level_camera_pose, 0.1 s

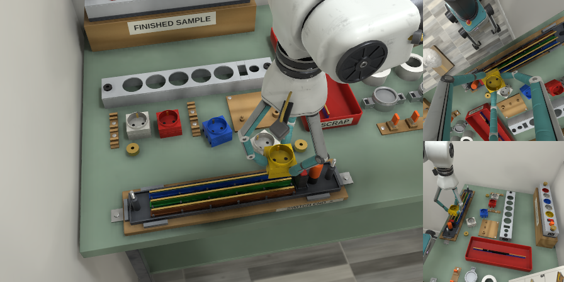R 99 543 366, 0 100 0, -64 0 77, 43, tips 0 -27 199, 21 13 199, -27 16 199. Camera 645, -2 80 59, 100 2 0
R525636341500600500436500577043t500500500i500500500m500500500

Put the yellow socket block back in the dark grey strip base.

R525638341500600500435500576028t500515496i483491494m521484492
